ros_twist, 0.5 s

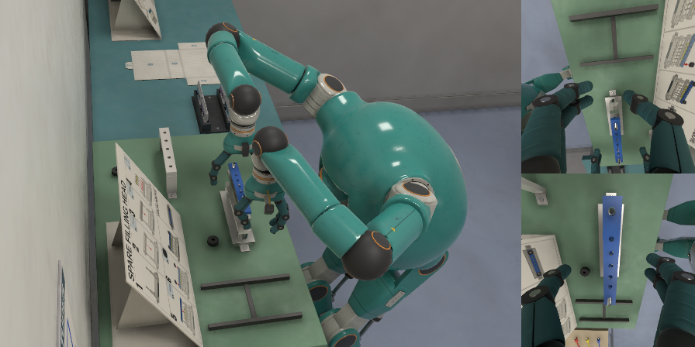R 398 -63 144, 2 3 -100, -100 8 -2, 107, tips 0 -63 146, 12 61 147, -12 61 147. L 418 143 182, 0 0 -100, 95 -30 0, 42, tips 0 30 146, 12 -29 147, -12 -29 147. Base. Camera 856 1053 1202, -32 -69 -65, -93 35 8

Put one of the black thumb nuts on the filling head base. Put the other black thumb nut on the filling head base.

right_twist: {linear: {x: 0.124, y: -0.117, z: 0.026}, angular: {x: -0.03, y: 0.00, z: 0.69}}
right_gripper: {position: 0.074}
right_thumb: {thumb_x: 0.000, thumb_y: 0.019, thumb_z: 0.001}
right_index: {index_x: 0.000, index_y: -0.038, index_z: 0.001}
right_middle: {middle_x: 0.000, middle_y: -0.038, middle_z: 0.001}
left_twist: {linear: {x: 0.062, y: -0.119, z: -0.065}, angular: {x: -0.01, y: 0.00, z: -0.69}}
left_gripper: {position: 0.042}
left_thumb: {thumb_x: 0.000, thumb_y: 0.000, thumb_z: 0.000}
left_index: {index_x: 0.000, index_y: 0.000, index_z: 0.000}
left_middle: {middle_x: 0.000, middle_y: 0.000, middle_z: 0.000}
cmd_vel: {linear: {x: 0.000, y: 0.000}, angular: {z: 0.000}}
